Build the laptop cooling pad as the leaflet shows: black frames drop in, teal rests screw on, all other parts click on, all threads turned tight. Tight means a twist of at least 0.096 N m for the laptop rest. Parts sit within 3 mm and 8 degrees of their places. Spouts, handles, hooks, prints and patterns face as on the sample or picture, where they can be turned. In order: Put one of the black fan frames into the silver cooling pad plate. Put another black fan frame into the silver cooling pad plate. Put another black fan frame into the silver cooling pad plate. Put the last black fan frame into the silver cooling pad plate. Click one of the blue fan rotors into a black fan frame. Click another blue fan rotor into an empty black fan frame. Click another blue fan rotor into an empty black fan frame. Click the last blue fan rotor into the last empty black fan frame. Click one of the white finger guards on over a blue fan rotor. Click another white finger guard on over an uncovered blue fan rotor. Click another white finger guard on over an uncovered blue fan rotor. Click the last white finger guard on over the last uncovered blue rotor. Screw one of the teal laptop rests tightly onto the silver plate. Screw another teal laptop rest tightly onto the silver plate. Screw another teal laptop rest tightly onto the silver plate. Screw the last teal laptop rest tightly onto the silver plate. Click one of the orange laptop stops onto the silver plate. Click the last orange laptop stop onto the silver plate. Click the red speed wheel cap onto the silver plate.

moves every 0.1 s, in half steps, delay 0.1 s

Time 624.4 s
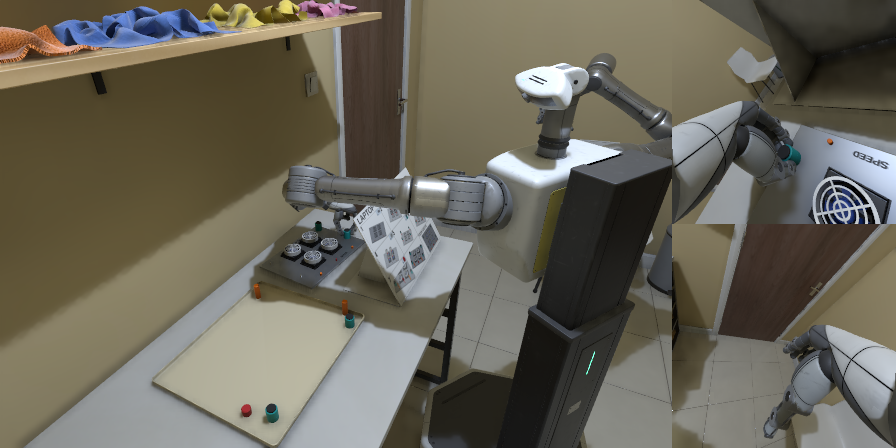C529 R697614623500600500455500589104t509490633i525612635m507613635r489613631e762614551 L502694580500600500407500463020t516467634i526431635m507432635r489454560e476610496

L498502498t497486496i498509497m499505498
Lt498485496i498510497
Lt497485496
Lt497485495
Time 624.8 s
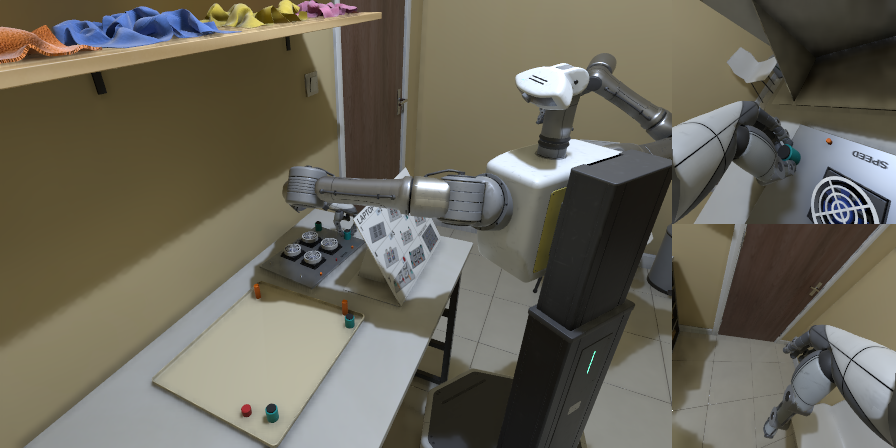C529 R697614623500600500455500589104t509490633i525612635m507613635r489613631e762614551 L502694579500600500407500463019t516467634i526431635m507432635r489454560e476610496

Lt497485496
Lt497485496
L498502498500516500500t497486496
L498502498500548500500t497486496e520508548
L498502498500576500500t497486496
L500502498500596502500t497486496
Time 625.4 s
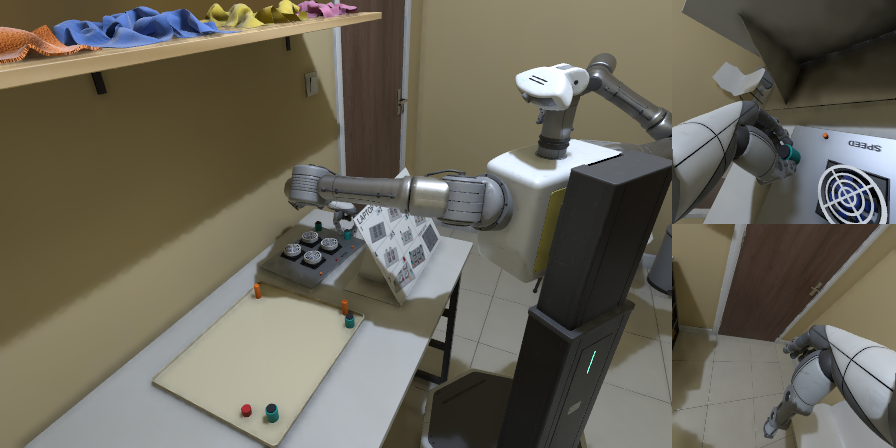C529 R697614623500600500455500589104t509490633i525612635m507613635r489613631e762614551 L502694580500600500401500486019t516467634i526431635m507432635r489454560e478611500

L498502498500606502500t497486496
L498502498498610502500t497486496
L498502498498610502500t497486496
L498502496498610502500t496486496
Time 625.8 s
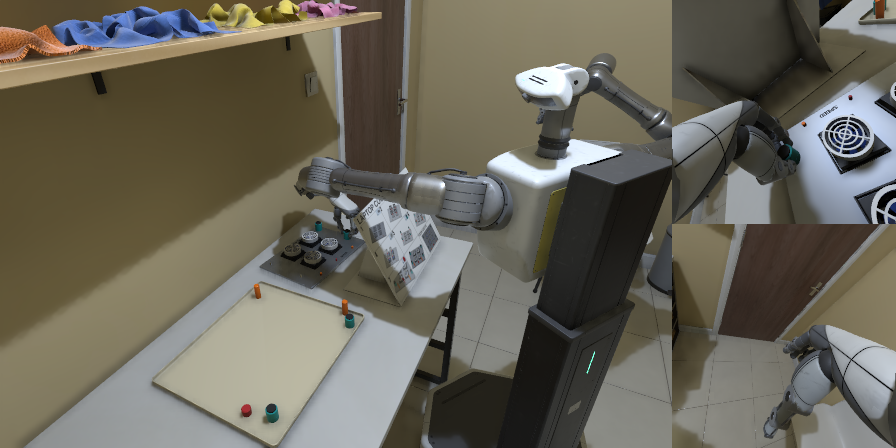C529 R697614623500600500455500589104t509490633i525612635m507613635r489613631e762614551 L502694580500600501421500561019t516467634i526431635m506432635r489454560e488613518

L498502496498610502500t496486496
L496502496498610502500t496486495e544468548
L496502496500608502500t496486495
L496502496500610502500t496485495
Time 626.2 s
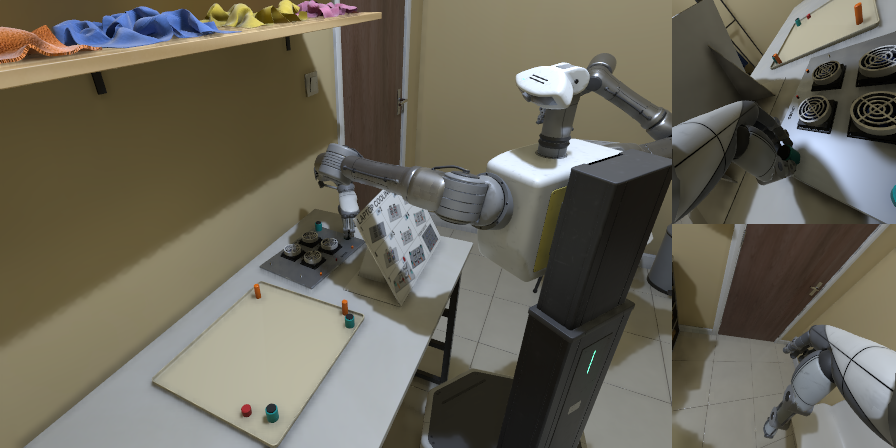C529 R697614623500600500455500589104t509490633i525612635m507613635r489613631e762614551 L502694580501600500491500600019t516467634i526431635m506432635r489454560e498609530

L494500498500610502500t496485495
L494500498500610502500t496485495
L494500498500598502500t496484495m501503499
L494500498500580502500t496484495i499508497e502462496
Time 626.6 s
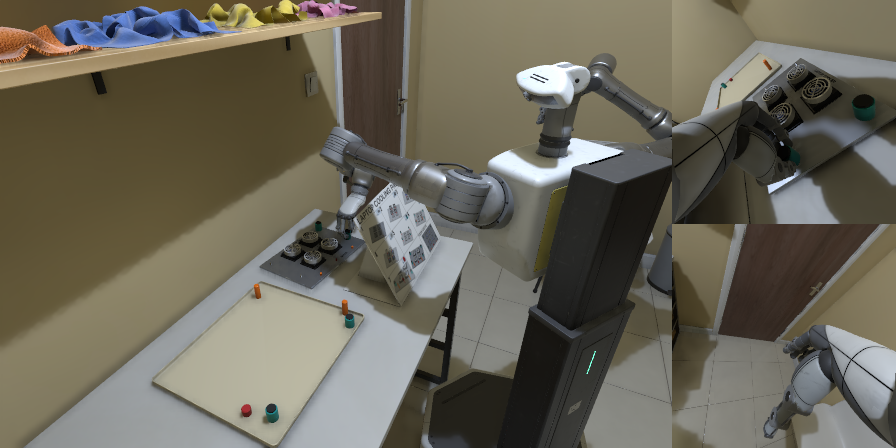C529 R697614623500600500455500589104t509490633i525612635m507613635r489613631e762614551 L502695579500600500566499575019t516468634i525433635m506433634r489454560e500598532

L496500500500556502500t496483495
L496500500500526500500t496484496m500502500
Lt496483495
Lt496483495
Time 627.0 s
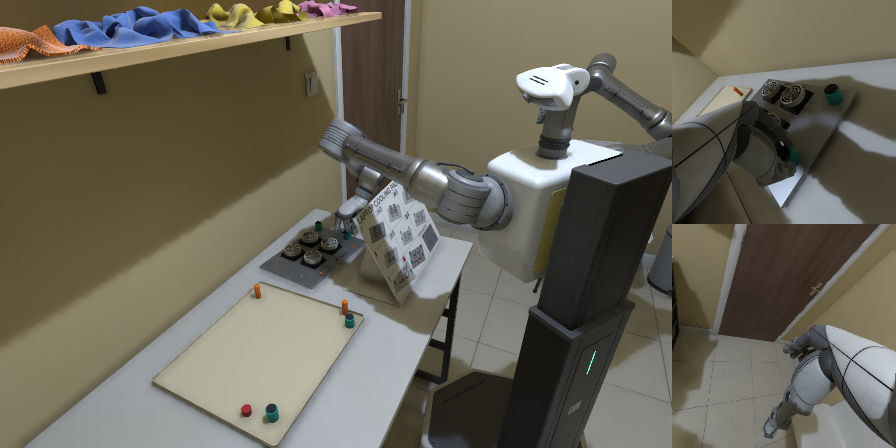C529 R697614623500600500455500589104t509490633i525612635m507613635r489613631e762614551 L502695579500600500587500549019t515468634i526433635m507433634r489454560e500591530

Lt496483495
Lt498491498i499504499m500501500
Lt500501500i500501500m500501500
Li500499500m500499500
L496498500
L496496500500482500500t500500499i500499500m500498500
L498496498500454502500i500498500m500498500
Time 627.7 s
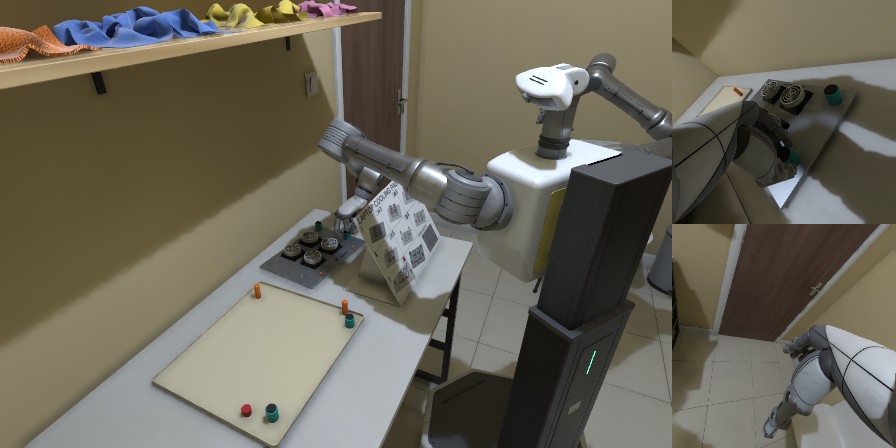C529 R697614623500600500455500589104t509490633i525612635m507613635r489613631e762614551 L502695579500600500587500550023t515471634i526432635m507432635r489454560e499591530

L500498498500426502500t500503500i500496500m500496500
L500498498500406500500
L500500498500396498500r500500501
L498500496502394500500i500498500m500498500r500502505
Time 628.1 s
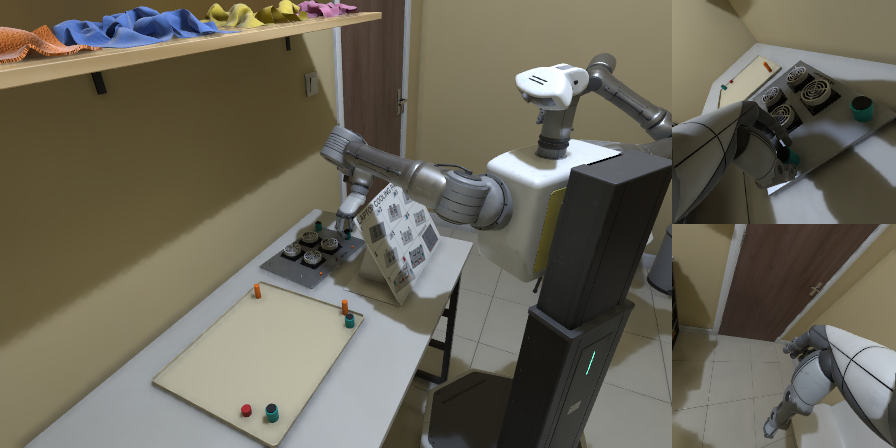C529 R697614623500600500455500589104t509490633i525612635m507613635r489613631e762614551 L502694580499600500551501586028t515473634i526429635m507428635r489454560e501599532

L498500496502394500500i500498500m500498500r500503507
L500500496500396498500r500503507
L500500496500396498500t500499500r500501506e476536470
L498500496502394500500r500500504
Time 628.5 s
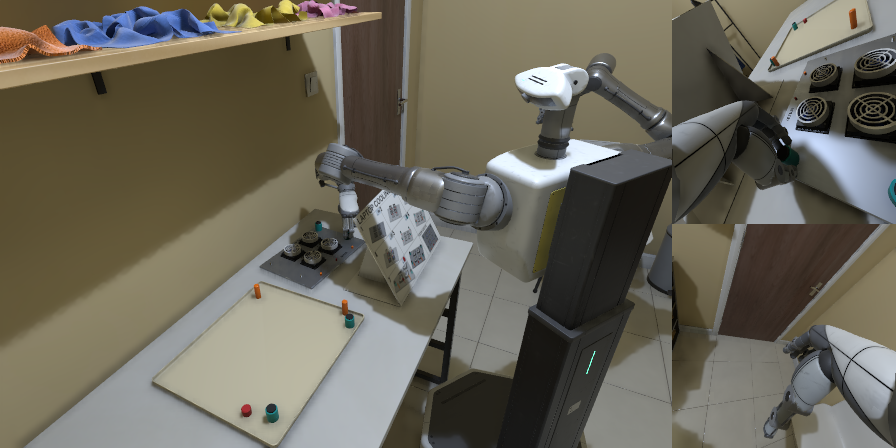C529 R697614623500600500455500589104t509490633i525612635m507613635r489613631e762614551 L502694580500600499474500596032t515474634i526426635m507426635r489457567e498610530

L498498496502394500500i500499500
L498498496502394498500r500500502
L498498496502394498500r500500501
L498500496502394500500
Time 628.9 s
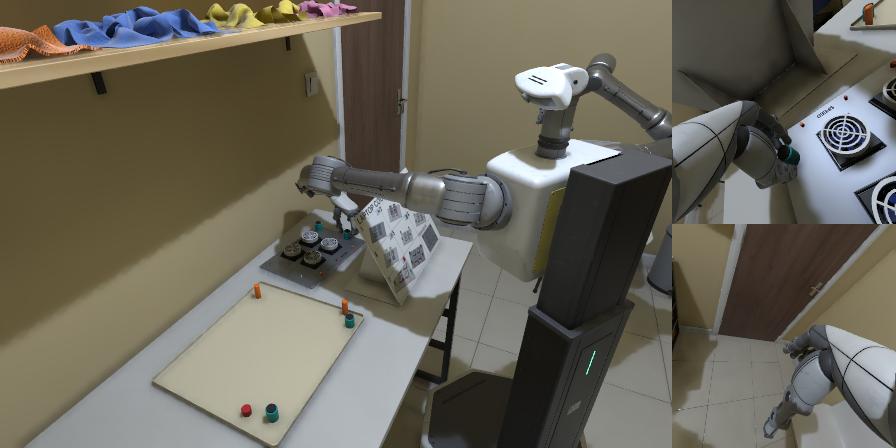C529 R697614623500600500455500589104t509490633i525612635m507613635r489613631e762614551 L502694580499600499412500548032t515473634i526425635m507425635r489457571e488613518

L500498498502404500500e456484416
L500496498504420498500
L500498496504446498500
L502498496502476498500
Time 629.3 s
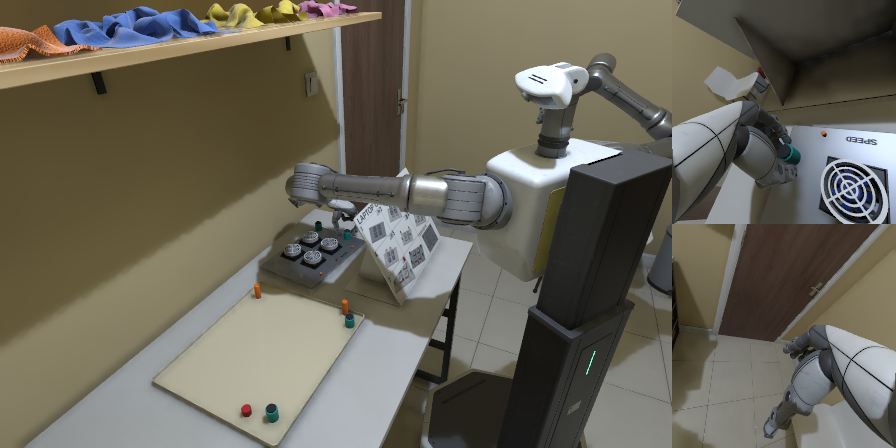C529 R697614623500600500455500589104t509490633i525612635m507613635r489613631e762614551 L502694580500600499402499479032t515473634i526425635m507425635r489457571e478610501

L502498498502494500500
hold
hold
L504500496t501497500i500502500m500503500
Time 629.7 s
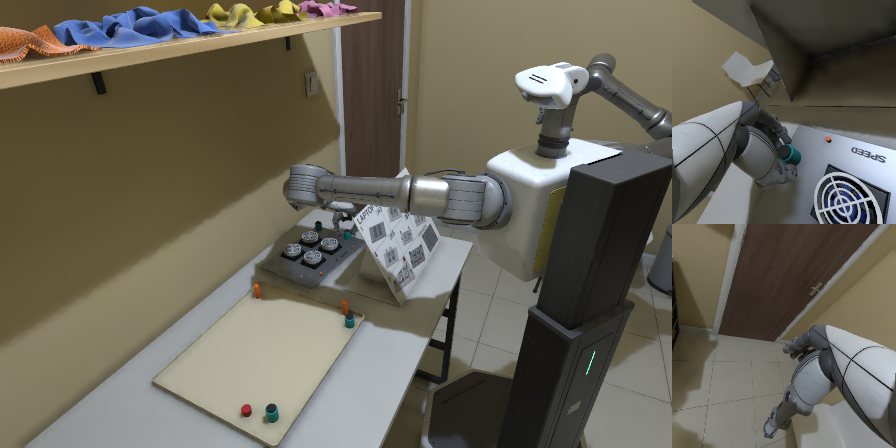C529 R697614623500600500455500589104t509490633i525612635m507613635r489613631e762614551 L502694580500600500405500468032t515473634i526425635m507425635r489457571e477610497

L506500496t501495500i500505500m500504500
Li500508500m500504500
L502498498t501496500i500503500m500504500
Lt500501500i500503500m500504500
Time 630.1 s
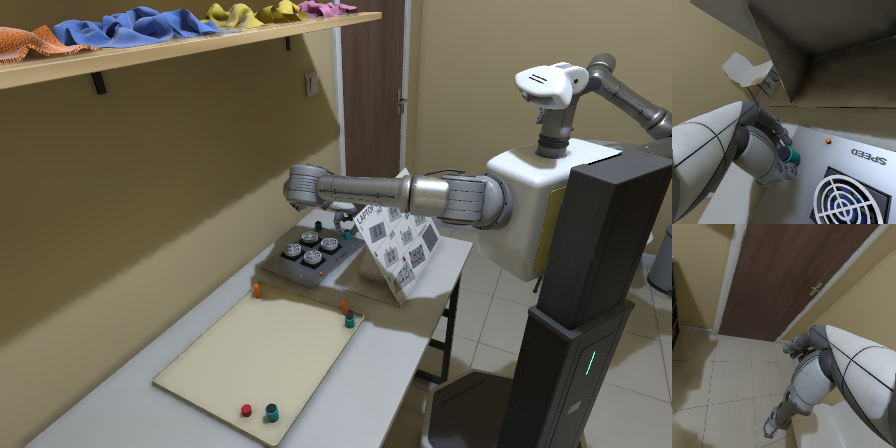C529 R697614623500600500455500589104t509490633i525612635m507613635r489613631e762614551 L503694579500600500405500468025t515470634i526430635m507429635r489457571e477610497

Li500503501m500504501
L500498498500508500500t501493498i500502500m500501499r500500499
L500498498500518500500t501486497i499504499m500503498r500500497
L500500498500540500500t502481495i499506497m500505496
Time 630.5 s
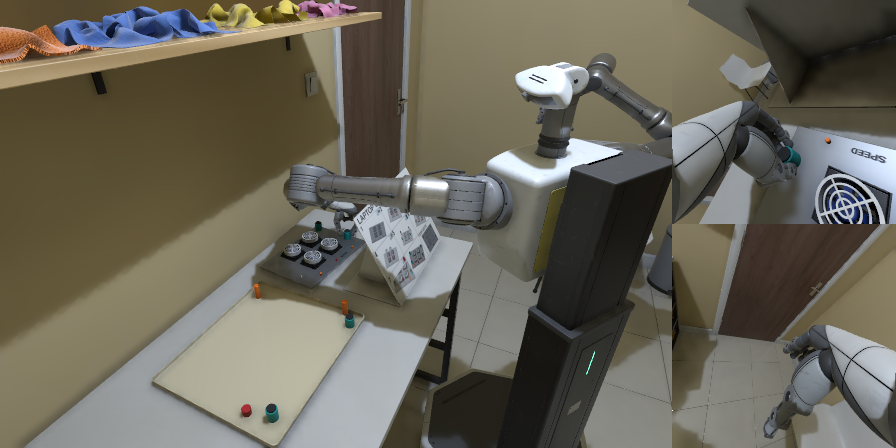C529 R697614623500600500455500589104t509490633i525612635m507613635r489613631e762614551 L503694579500600500404500473022t515470634i526432636m507432635r489457571e477610498

L500498498500564500500t501483495r500500497
L502498498500584500500t501483495i499508497m500507497r500500497
L504498500500598500500t501484496r500500497
L504498498500604500500t501484496r500500497
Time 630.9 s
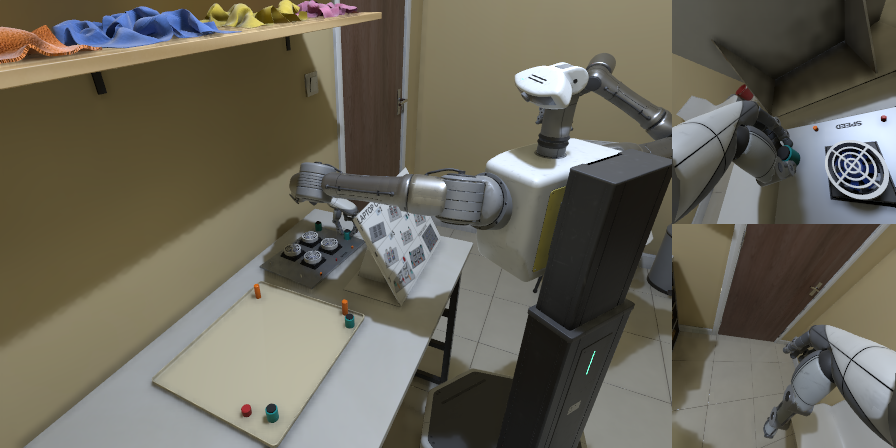C529 R697614623500600500455500589104t509490633i525612635m507613635r489613631e762614551 L502694579500600501403500524019t516468634i526432635m507432634r489457567e482613508

L504498498498606502500t501484496i498508498m499507498r500499497
L502498498498606502500t501484495r500499497
L502498498498604502500t501483495r500499497
L504498498498604502500t501484495e546466550
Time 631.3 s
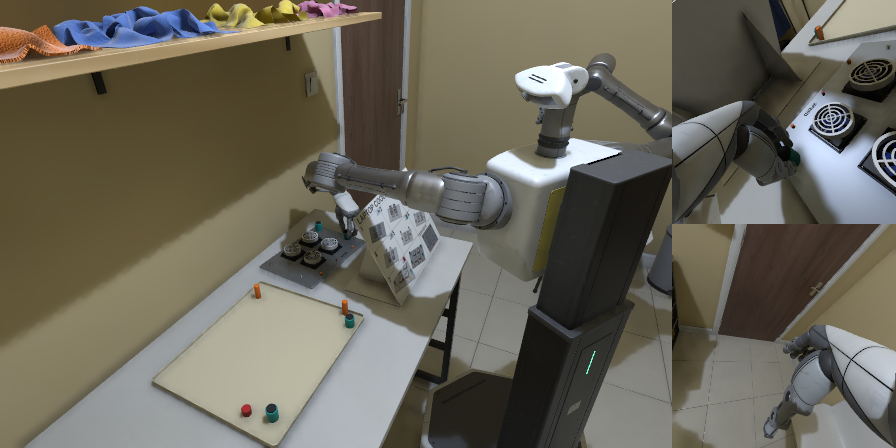C529 R697614623500600500455500589104t509490633i525612635m507613635r489613631e762614551 L502694579501600501449500586019t516468634i525433635m506433634r489456563e493612525

L504498498498606502500t501484496r500499498
L502498498500606500500t501484496
L502498498500604500500t501484496r500498499
L502498498500604502500t500484495
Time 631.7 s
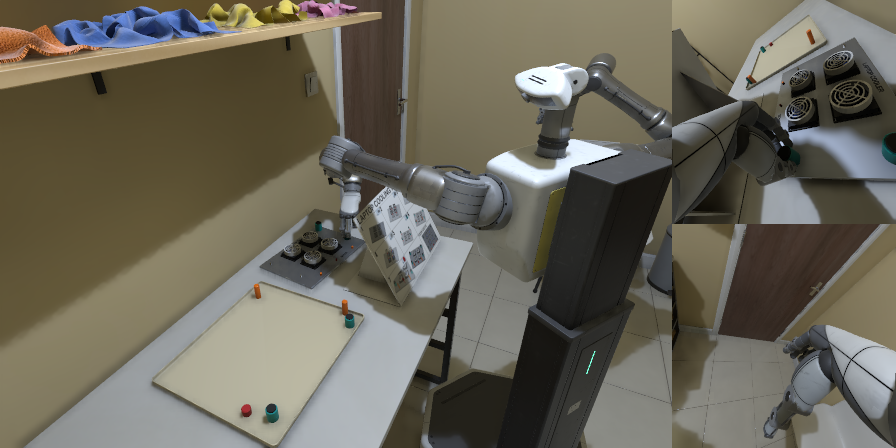C529 R697614623500600500455500589104t509490633i525612635m507613635r489613631e762614551 L502694579501600501524499597019t516468634i525432635m506432635r489455561e500604532

L502498496500602502500t500484495
L502498496498588500500t500484495
L502498496498568500500t500484495
L502498496500538500500t500485495
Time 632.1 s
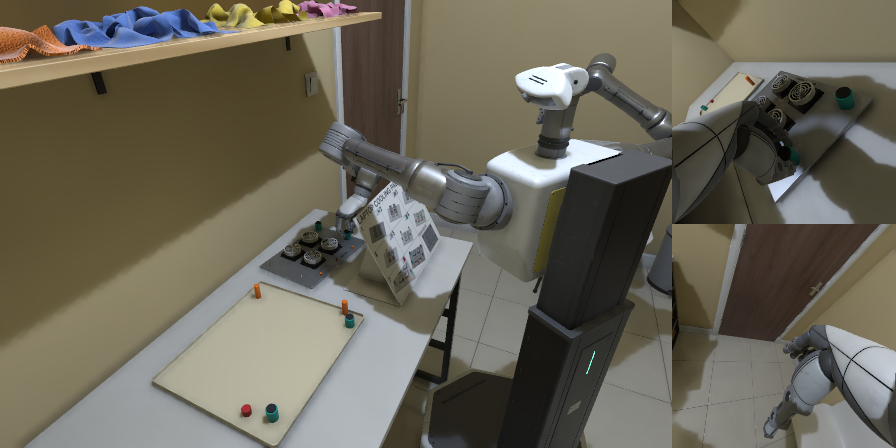C529 R697614623500600500455500589104t509490633i525612635m507613635r489613631e762614551 L503694580500600500581500559019t516467634i525432635m506432635r489453560e500594531

L502498496500514500500t500485495
Lt500485495
Lt500485495
Lt500488497i499507498m500505498
Lt500496499i500502499m500502499
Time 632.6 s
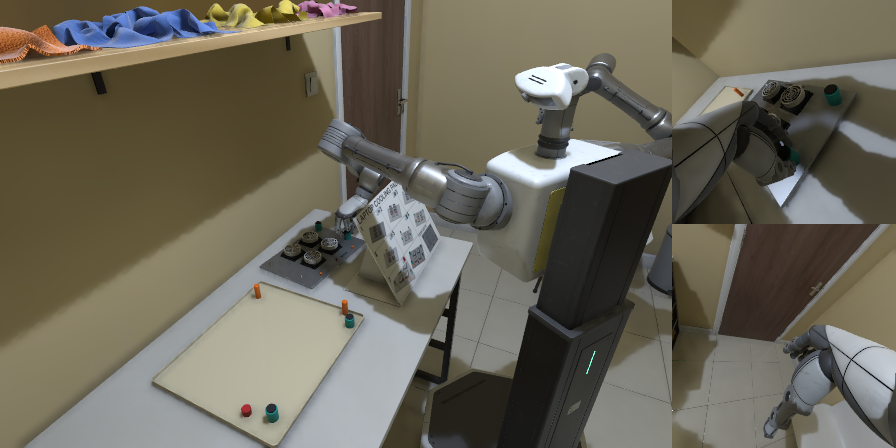C529 R697614623500600500455500589104t509490633i525612635m507613635r489613631e762614551 L503694579500600500587500550019t516468634i526432635m506432635r489453560e499592530

Lt500501500i500499500m500499500
hold
L500498498500494500500t500501500i500499500m500499500
L500498498502468500500t500501500m500499500
L500500498502440500500t500503500i500497500m500497500
L500500498500416500500t499504500i499496500m500496500
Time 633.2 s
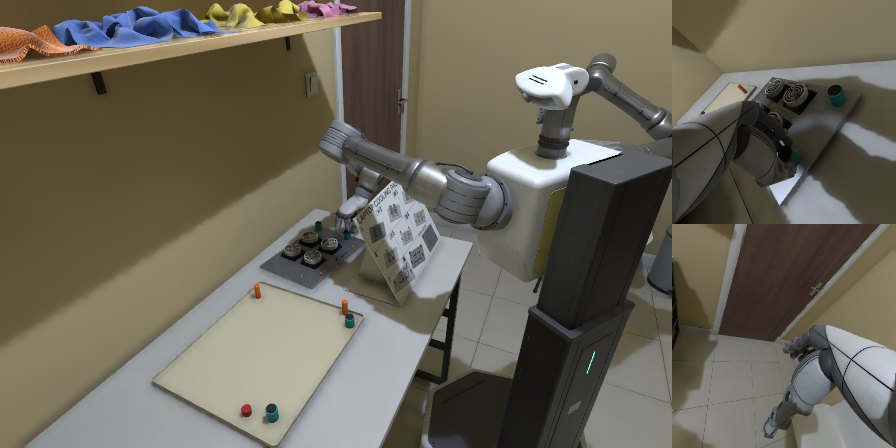C529 R697614623500600500455500589104t509490633i525612635m507613635r489613631e762614551 L503694579500600500581500558023t515469634i526430635m506430635r489453560e500593531

L500500498500400500500t500503500m500497500e506550510
L498500498500394498500i500498500m500498500r500502504
L498500496500396498500m500499500r500503507
L498500496502396500500r500503507
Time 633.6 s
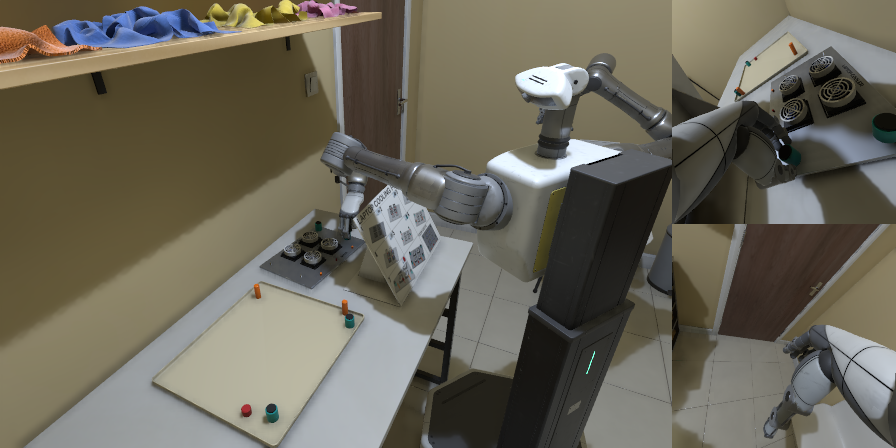C529 R697614623500600500455500589104t509490633i525612635m507613635r489613631e762614551 L503694580500600500523500597030t515473634i525426635m506426635r489454561e500603532

L498500496502394500500t500501500r500501506
L498498496500394500500r500500504
L498498496500394500500r500500503e460524450
L498500498502394500500m500499500
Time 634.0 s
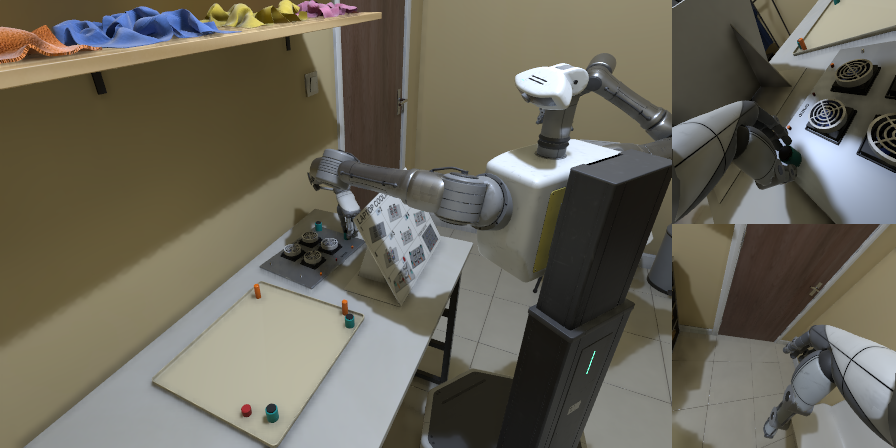C529 R697614623500600500455500589104t509490633i525612635m507613635r489613631e762614551 L503694579499600499446500584031t515473634i526426635m506426635r489457569e495612526

L498500496502394498500r500500501
L498498496504394498500e444496412
L498498496504396500500
L500498496502410500500
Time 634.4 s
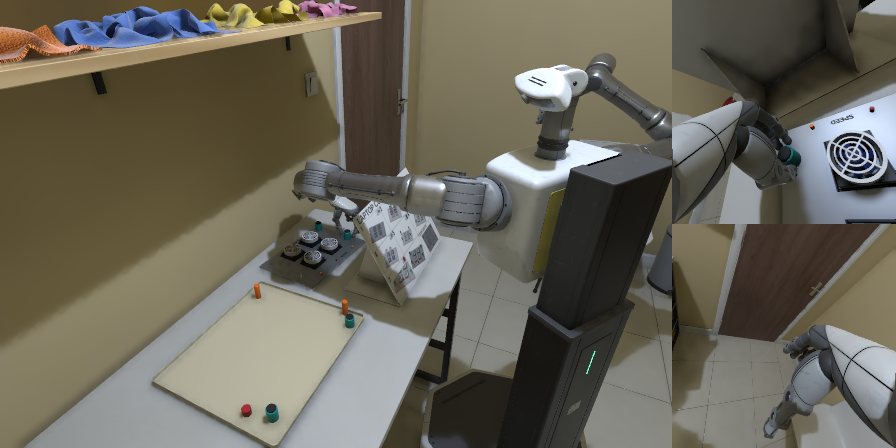C529 R697614623500600500455500589104t509490633i525612635m507613635r489613631e762615551 L503695580499600499402500520032t515474634i526426635m506425635r489457571e483613511

L502498496502432498500
L500498498504462498500
L500498498
hold
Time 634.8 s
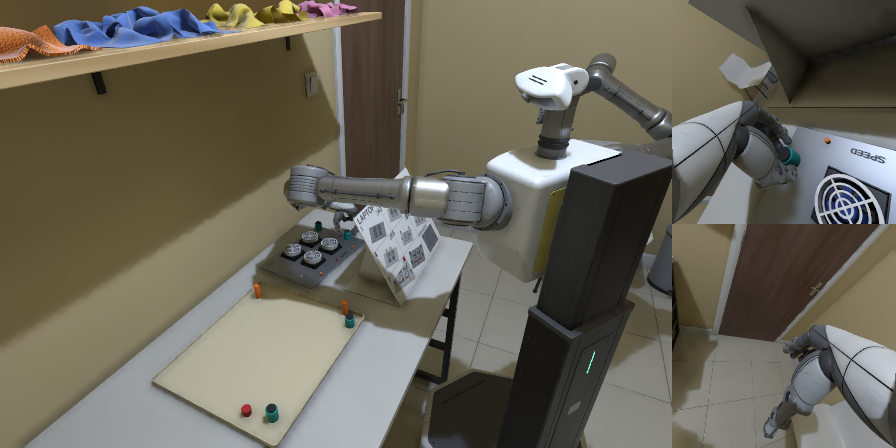C529 R697614623500600500455500589104t509490633i525612635m507613635r489613631e762614551 L503694579500600499405500469032t515474634i526426635m506425635r489457571e477610498

hold
Lt500499500i500502500m500501500
L498498496t501496500i500505500m500505500
Lt501493500
Lt501496500i500505500m501505500
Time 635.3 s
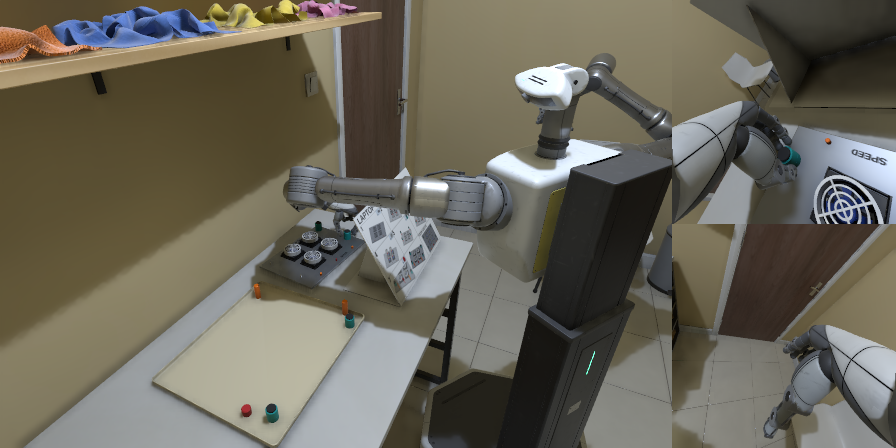C529 R697614623500600500455500589104t509490633i525612635m507613635r489613631e762614551 L503694579500600500405500469029t515473634i526428635m506426635r489457571e477610497

Lt500497500i500505500m501505500
Lt500501500i500501500m500502500
L500500498500506500500t500494499i499502499m500502499r500500499
L500500498500518500500t501487497i499505498m499504498r500500497
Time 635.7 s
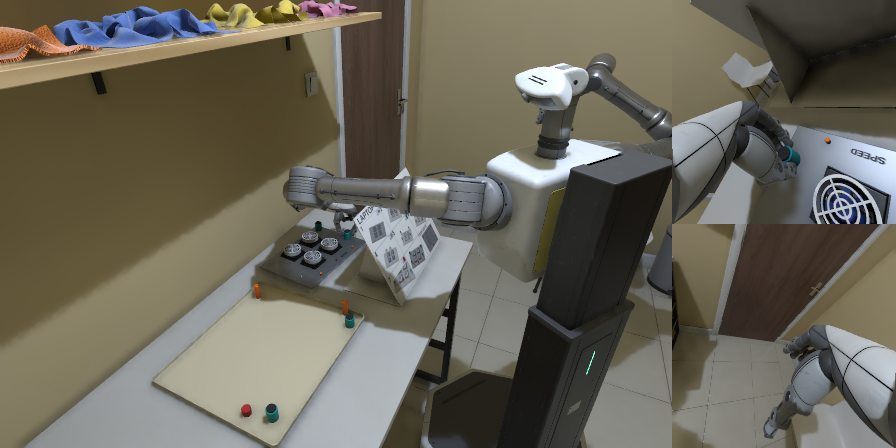C529 R697614623500600500455500589104t509490633i525612635m507613635r489613631e762614551 L502694579500600500405500469022t515470634i526432636m507431636r489457571e477610497

L500500498500542500500t502483495i499507498m500506497
L500498498500564500500t501484495i499507498r500500497
L502498500500584502500t501484495i499509497m500508497r500500497
L502498500500598502500t501484495r500500497
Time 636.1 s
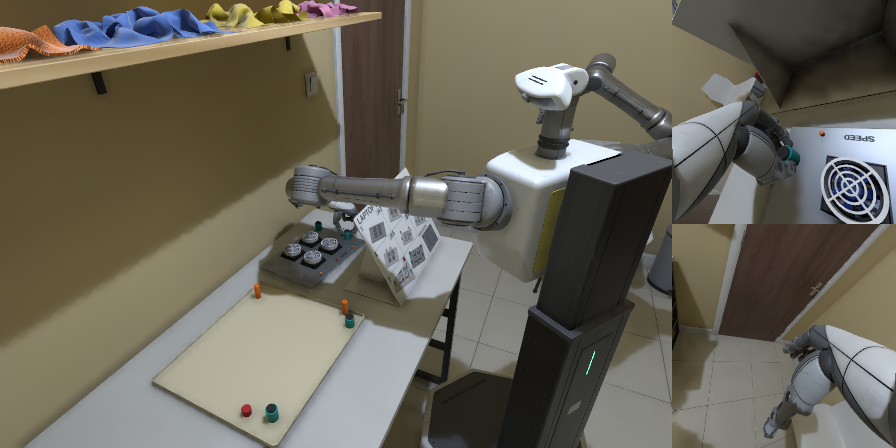C529 R697614623500600500455500589104t509490633i525612635m507613635r489613631e762614551 L502694579501600500400501498019t516467634i526432635m507431635r489456568e480613504

L502498498498604502500t501484496i499509498r500500497
L502498498498604502500t501484496r500499497e562492588
L502498498498604502500t501484496i498508498r500499497
L502498498500604502500t501483495m499507498r500499497
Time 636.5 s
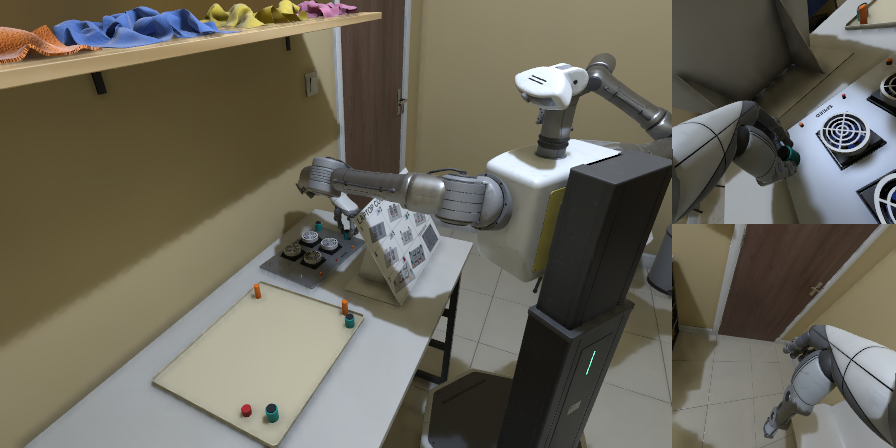C529 R697614623500600500455500589104t509490633i525612635m507613635r489613631e762614551 L502694579500600501426500567019t516468634i526433635m507432635r489456564e491613521

L502498498500604500500t501483495
L502500498498606502500t501483495r500499498
L502500498498606502500t501483495
L502500496500606502500t501483495r500498499
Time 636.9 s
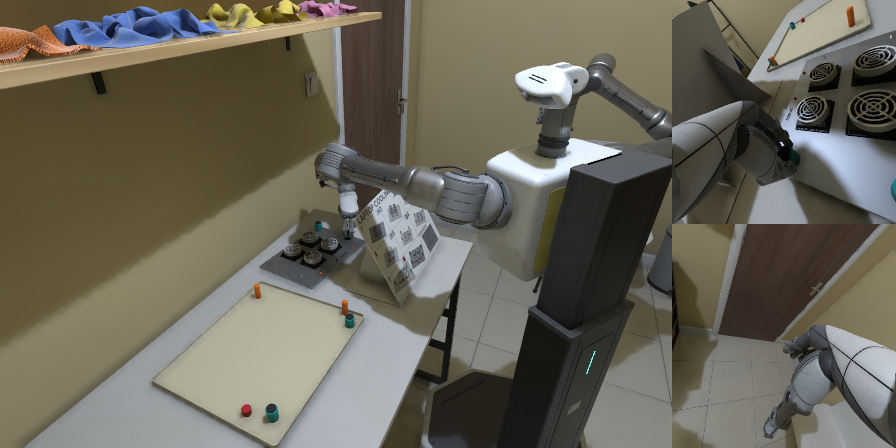C529 R697614623500600500455500589104t509490633i525612635m507613635r489613631e762614551 L502694579500600500495500600019t516468634i525433635m506432635r489455561e499607531

L500500496500606500500t501484495
L500500496500602500500t501484495e506448500
L500498496500586502500t501484495
L502498496500566502500t501484495
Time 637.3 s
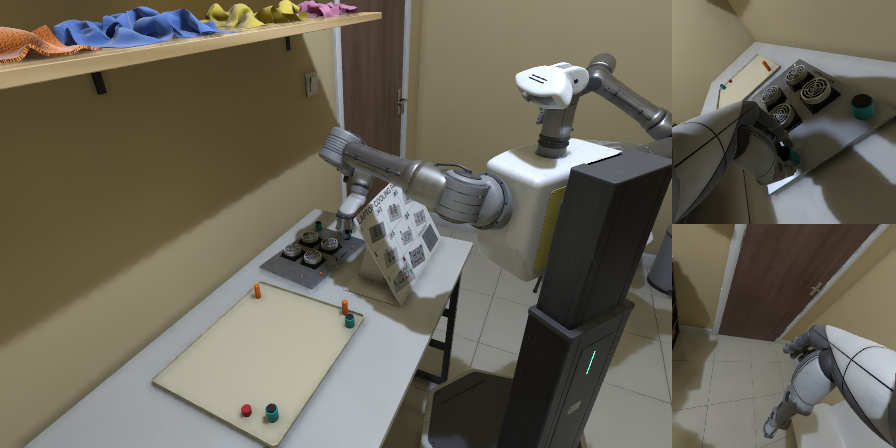C529 R697614623500600500455500589104t509490633i525612635m507613635r489613631e762614551 L502695579500600500567500574019t516468634i525433635m506432635r489453560e500596531

L500500498500538500500t501483495
L500498496500514500500t500484495
Lt500484495
Lt500484495
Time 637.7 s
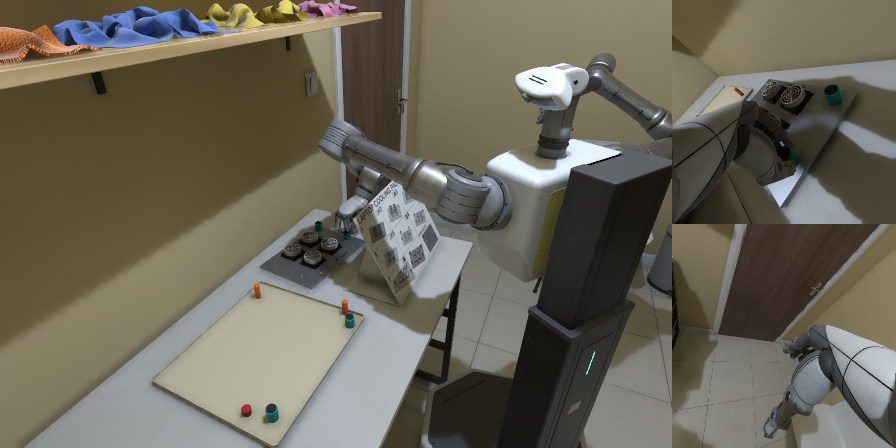C529 R697614623500600500455500589104t509490633i525612635m507613635r489613631e762614551 L502694579500600500587500550019t516468634i525432635m506432635r489453560e500591530

Lt500488497i499506498m500505498
Lt500496499i500502499m500502499
Lt500501500i500499500m500499500
hold
L500500496500494498500t500501500i500499500m500499500
L500500498500468498500i500499500m500499500
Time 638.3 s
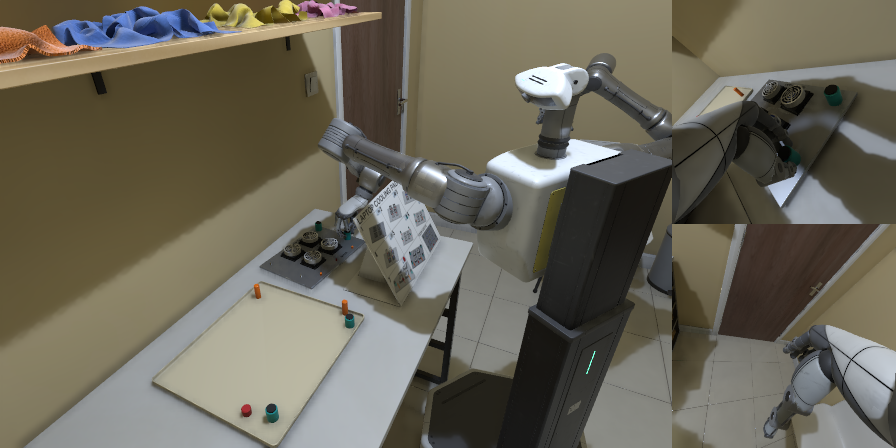C529 R697614623500600500455500589104t509490633i525612635m507613635r489613631e762614551 L503694579500600500586500550022t515469634i525431636m506431635r489453560e500591530

L498500498500440500500t500503500i500497500m500497500
L498500498500416500500t499505500i500494500m500495500r500501503
L500500498500400500500t499505500r500503506
L500500498500396500500t500502500i500497500r500503507
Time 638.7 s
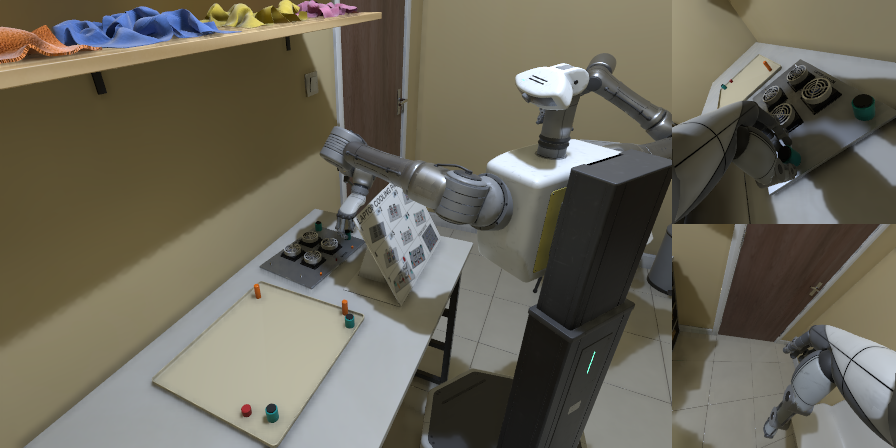C529 R697614623500600500455500589104t509490633i525612635m507613635r489613631e762614551 L503695579500600500551500586030t515473634i526426636m506427635r489454562e500597532

L500498496500396500500m501499500r500502507
L500498496502394500500t500499500r500501505
L498500498502394500500
L496500498502396498500r500500502
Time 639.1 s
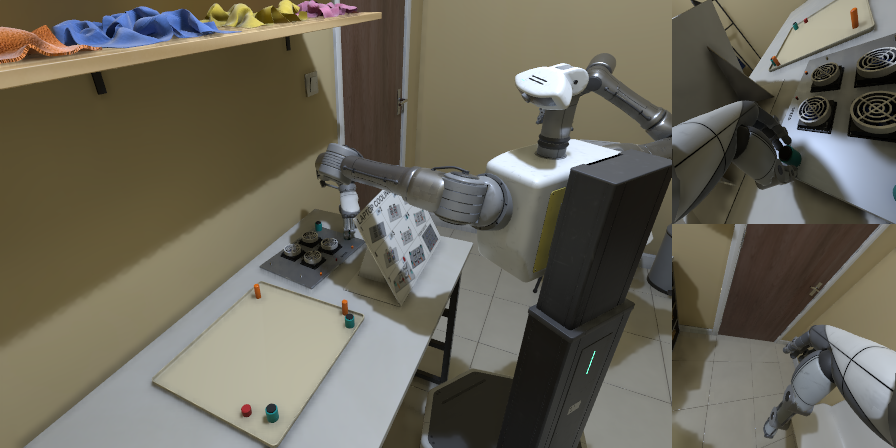C529 R697614623500600500455500589104t509490633i525612635m507613635r489613631e762614551 L503694579499600500473500596033t515474634i526425636m507425635r489457570e498608530

L498500496502396498500e460520454
L498500496502394500500
L498498496502394500500
L500498496502394498500
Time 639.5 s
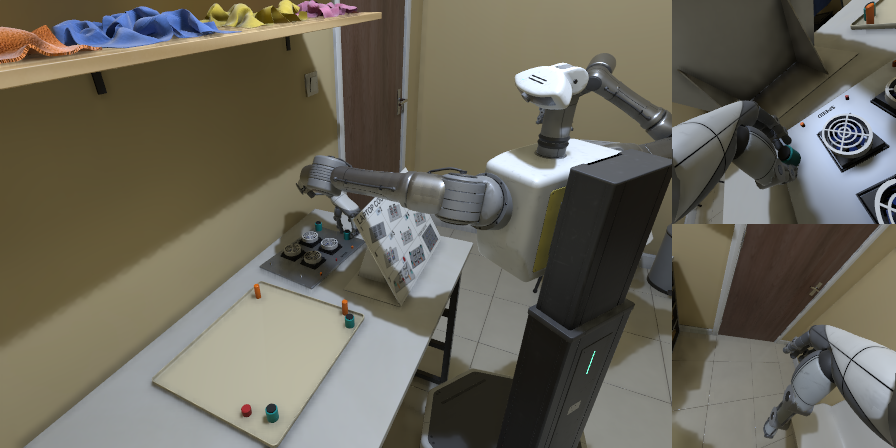C529 R697614623500600500455500589104t509490633i525612635m507613635r489613631e762614551 L502695579499600499412500548032t515474634i526425636m507425635r489457571e489613520

L500498496502396498500
L500498496502412500500
L500498496504432500500
L500498498504462500500
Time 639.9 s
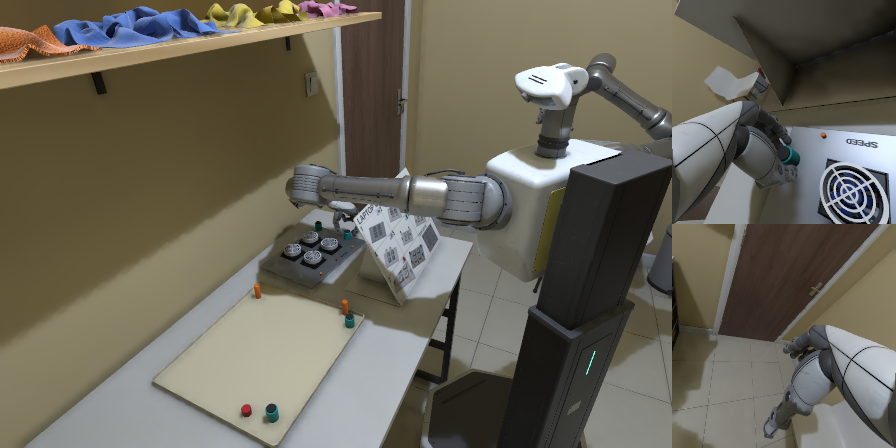C529 R697614623500600500455500589104t509490633i525612635m507613635r489613631e762614551 L502695579500600498402499479032t515474634i526425636m507425635r489457571e479612502

hold
hold
Lt500498500i500502500m500502500
L500498498502500500500t501495500i500506500m500505500
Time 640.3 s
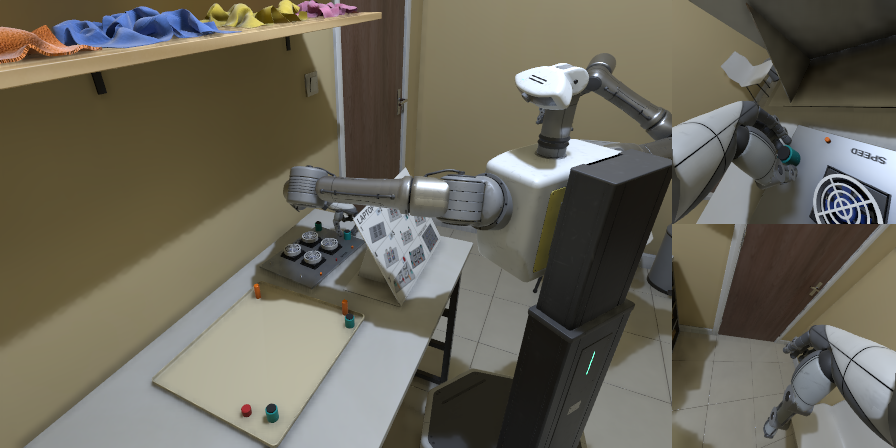C529 R697614623500600500455500589104t509490633i525612635m507613635r489613631e762614551 L502695579500600500405500469032t515474634i526425636m507425635r489457571e477611497

Lm500505500
Lt501496500i500506500m500505500
Lt500499500i500505500m500505500
Lt500495499i500503499m500502499r500500499
L500498498500508500500t501488497i499505498m499504498r500500497
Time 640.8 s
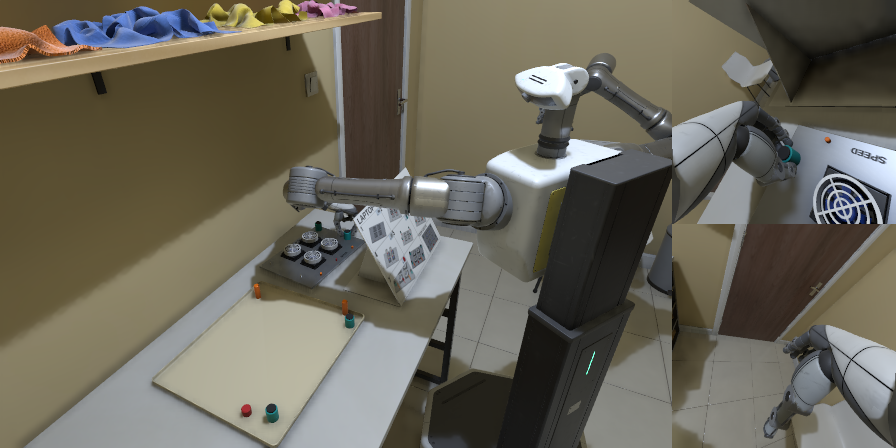C529 R697614623500600500455500589104t509490633i525612635m507613635r489613631e762614551 L502695579500600500405500468022t515470634i526431636m507431636r489457571e477611497

L500498496500518500500t502482494i499507497m499506496
L500498498500540500500t501484495r500500497
L502498498500564500500t501484495i499508497m500507497r500500497
L502498498500584500500t501485496r500500497
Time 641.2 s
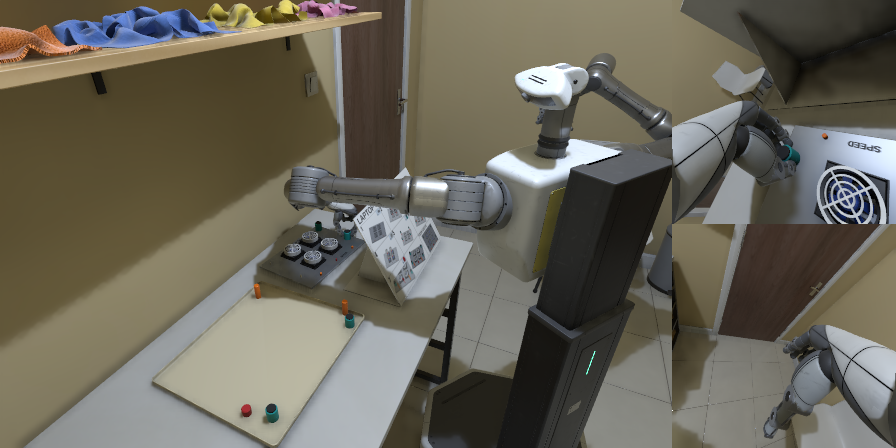C529 R697614623500600500455500589104t509490633i525612635m507613635r489613631e762614551 L502695579500600500401500484019t516467634i526432635m506432634r489457568e478612501

L502498498498598500500t501484496i498508498m500507498r500500497
L502498498498604502500t501484496r500499497
L502498498500604502500t501484495r500499497
L502498498500606502500t501484496r500499497e556486572
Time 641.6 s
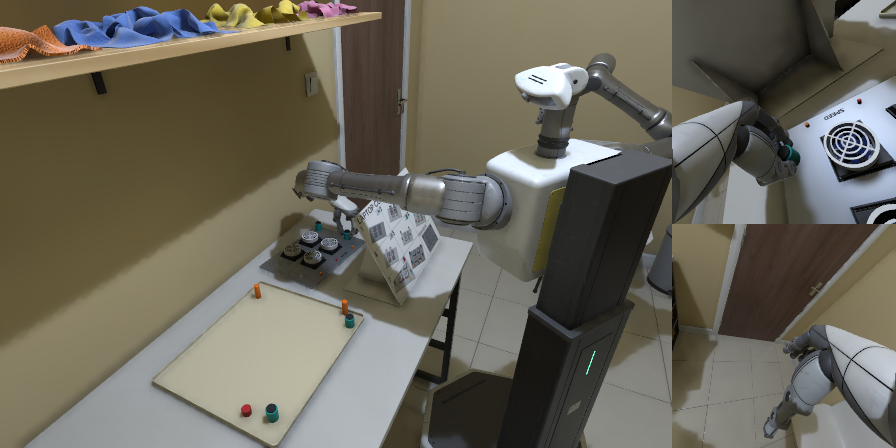C529 R697614623500600500455500589104t509490633i525612635m507613635r489613631e762614551 L502695579501600501414500551019t516468634i525432635m506432635r489456565e488614517

L502498496498606502500t501484495
L500498496498604502500t501484495r500499498
L500498498498604502500t501483495
L500498496500606502500t500484495r500499499
